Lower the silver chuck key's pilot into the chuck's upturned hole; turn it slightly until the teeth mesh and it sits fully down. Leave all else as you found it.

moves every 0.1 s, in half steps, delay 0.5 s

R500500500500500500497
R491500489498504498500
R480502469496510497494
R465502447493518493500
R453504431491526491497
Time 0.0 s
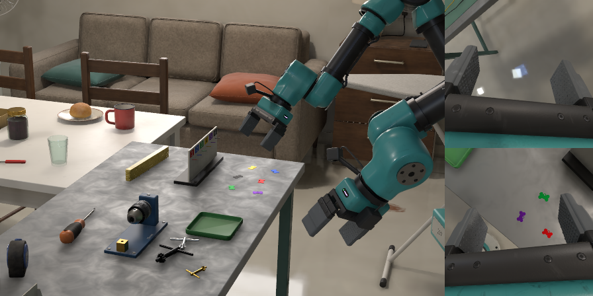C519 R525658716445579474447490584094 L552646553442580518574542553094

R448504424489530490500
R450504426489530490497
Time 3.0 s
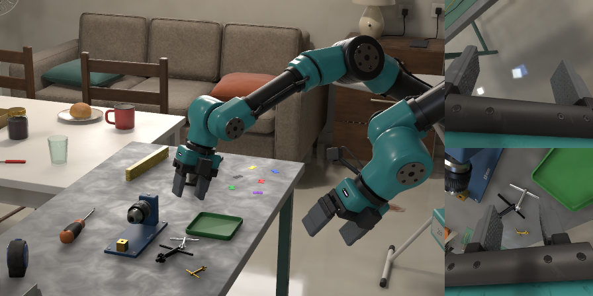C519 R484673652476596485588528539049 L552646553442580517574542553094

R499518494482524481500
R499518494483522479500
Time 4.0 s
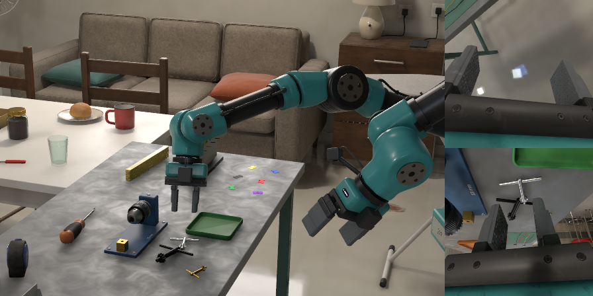C519 R482680647497593463600501494036 L552646553442580518574542553094

R502528470
R501534466
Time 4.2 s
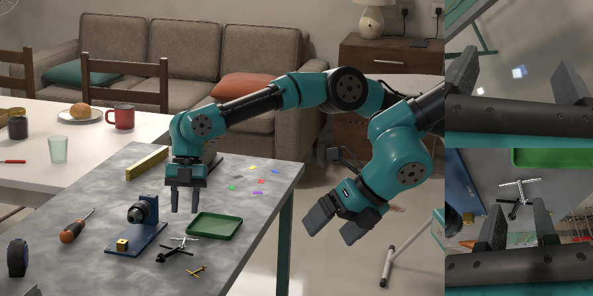C519 R482681647497593462600500493036 L552646553442580518574542553094

R500542468500498500500
R500542474
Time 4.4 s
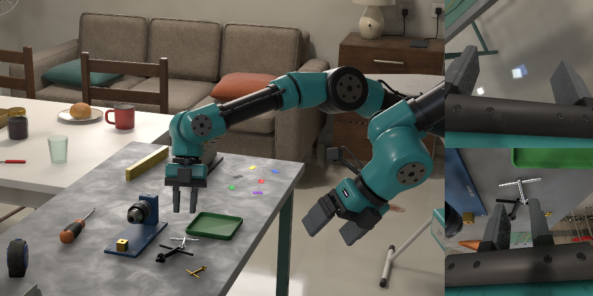C519 R482681647497592462600500493027 L552646553442580518574542553094

R501536480
R499526490
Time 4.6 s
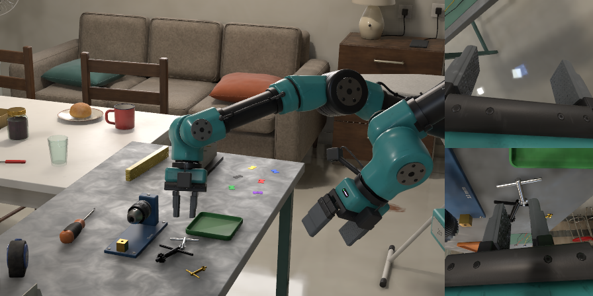C519 R482683644497593462600500493027 L552646553442580518574542553094

R498516498
R500510500
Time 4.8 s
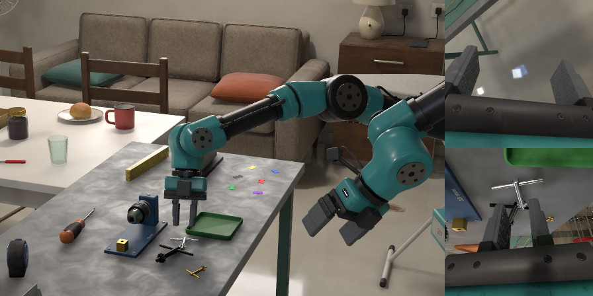C519 R482688641497593462600500493027 L552646553442580518574542553094

R500504500
hold
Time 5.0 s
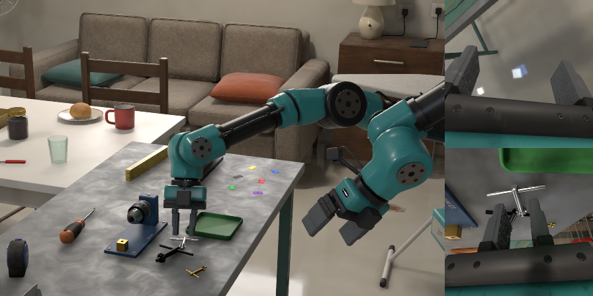C519 R482692638498593462600500494027 L552646553442580518574542553094

hold
R500500500500500500473
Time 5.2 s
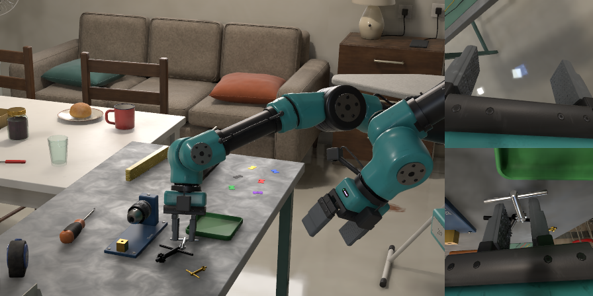C519 R482694637498593462600500494027 L552646553442580518574542553094

hold
hold
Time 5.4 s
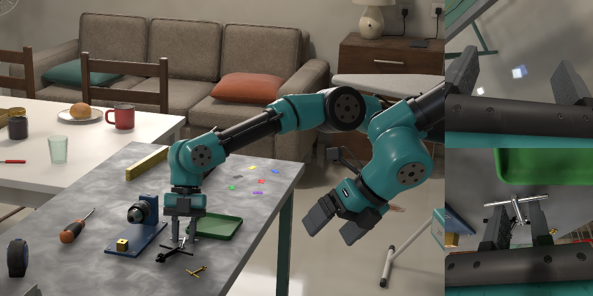C519 R482695637498592462600500494027 L552646553442580518574542553094

hold
hold
hold
